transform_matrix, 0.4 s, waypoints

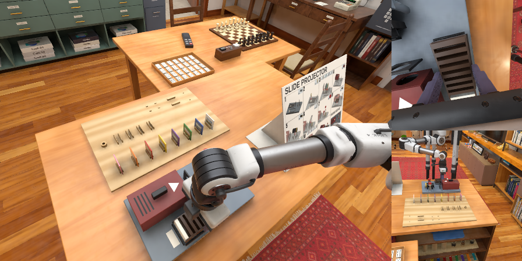R 551 107 61, 0 0 -100, -94 -35 0, 57. Base. Camera 402 205 578, 62 -24 -75, -26 -96 9
matrix: 0.353 -0.936 0.001 0.551 -0.936 -0.353 0.002 0.107 -0.002 -0.002 -1.000 0.061; gripper: 0.057
base: 0.000 0.000 0.000

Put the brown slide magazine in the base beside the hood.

matrix: 0.344 -0.939 0.000 0.551 -0.939 -0.344 0.003 0.107 -0.002 -0.001 -1.000 0.053; gripper: 0.047
